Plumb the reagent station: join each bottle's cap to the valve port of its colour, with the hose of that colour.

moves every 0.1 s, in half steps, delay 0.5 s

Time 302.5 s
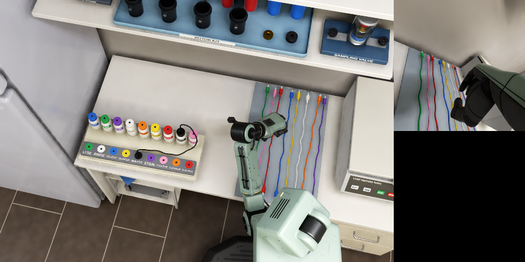C566 R568911437521598502582481553010t523536629i523577630m508553589r486548580e547909346

R502514592521540516500
R503512580516534513500
R505508570511530508500
R504508564507528507500
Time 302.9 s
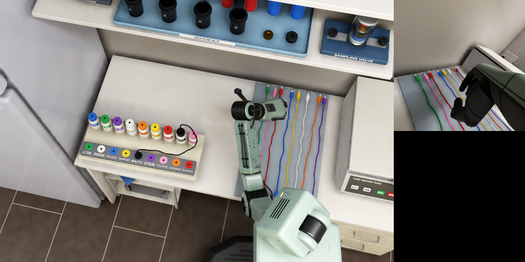C566 R568915460509598519597487518010t523536629i523577630m508553589r486548580e546901363

R502506551505524507500
R501504537503516505500
R500502520502508502500
hold
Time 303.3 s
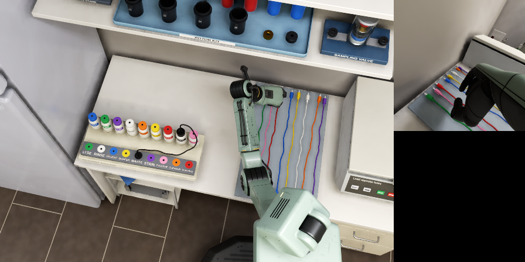C566 R568918478507596528599496491010t523536629i523577630m508553589r486548580e545889379

R500500500500500500500
hold
hold
hold
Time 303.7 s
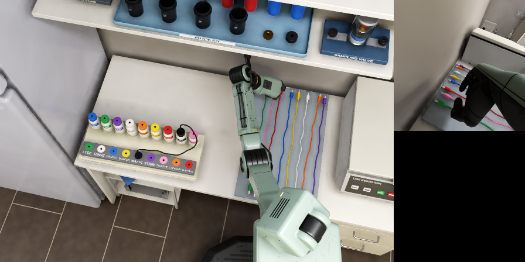C566 R568919487507596529597500477010t523536629i523577630m508553589r486548580e544879389

R500510500e500510500
R500526500e500526500
R500542500e500540500
R500548500e500544498
R500548500e500544498
R500542498e500542500
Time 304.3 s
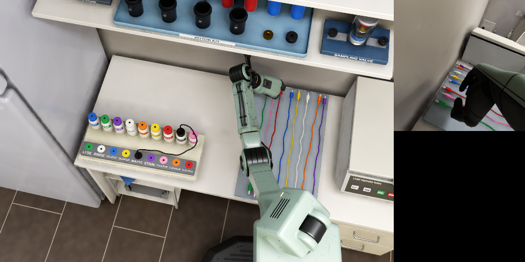C566 R568920487507595529597500477010t523536629i523577630m508553589r486548580e544879389

R500530498e500540500
R500512500e500522502
hold
hold
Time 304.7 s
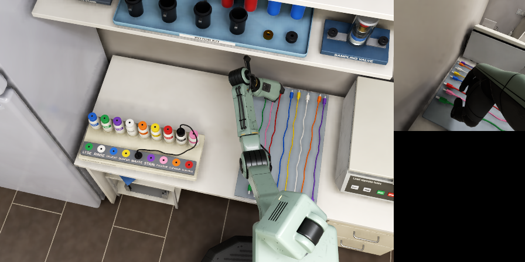C566 R568929487507596529597500478010t523536629i523577630m508553589r486548580e544888389

hold
hold
R502506509
R502510519
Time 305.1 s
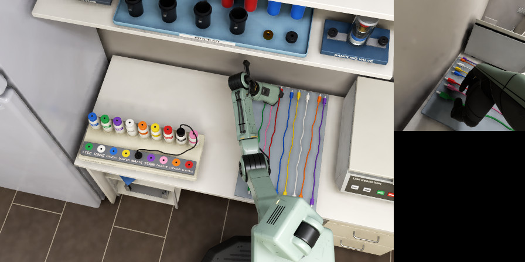C566 R568934487507595529597500477010t523536629i523577630m508553589r486548580e544893389

R502514529498500502500
R503518535498498502500
R503520527
R499520514
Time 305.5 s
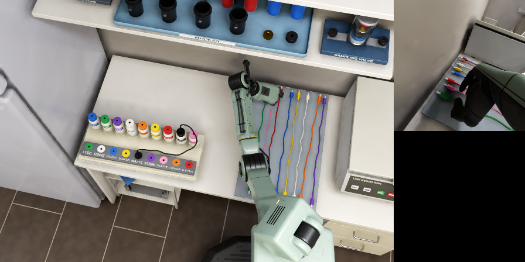C566 R568934487507596529597500477010t523536629i523577630m508553589r486548580e544893389

R493514507
R487510506
R483512503
R483516503
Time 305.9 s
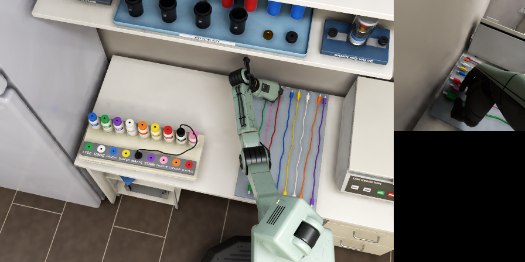C566 R569938493506596527598500478010t523536629i523577630m508553589r486548580e544885395

R489520502
R496520501
R500516498
hold
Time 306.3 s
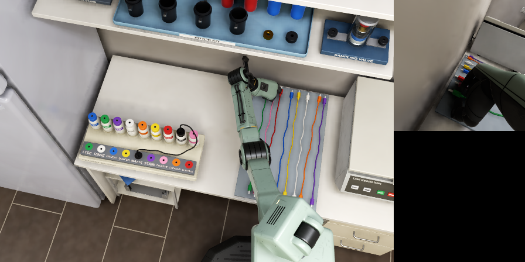C566 R567940495507596528598500478010t523536629i523577630m508553589r486548580e543882397

R502504498500500502500
hold
Rt499500501
Ri500499501
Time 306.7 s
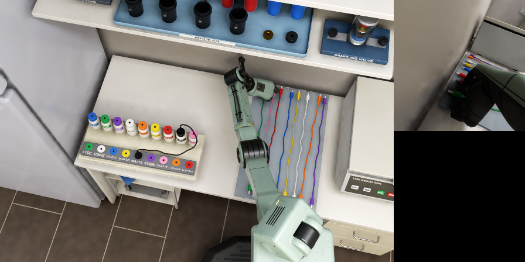C566 R565943495507596528598499478009t523536628i524576630m508553589r486548580e542881397

Rt499503501i500496501
Rt500504500i501495500
Ri501495500
R500504500i501495500
